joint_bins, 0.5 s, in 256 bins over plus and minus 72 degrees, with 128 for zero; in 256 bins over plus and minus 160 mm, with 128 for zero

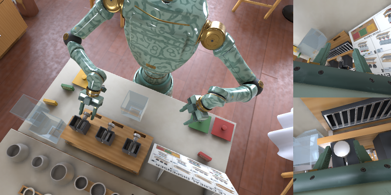R joints 46 40 -59 113 41 -91 89, 546 -191 153, 70 -1 -71, 0 100 -1, 56. L joints 28 61 -12 133 115 -112 30, 394 264 259, 23 -34 -91, 82 58 0, 56. Torso joints 330. Base. Camera 790 166 1153, -42 -10 -90, -38 92 7

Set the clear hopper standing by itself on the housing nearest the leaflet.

127 138 132 146 140 117 131 130 151 114 96 136 124 112 150 56 128 128 128 128
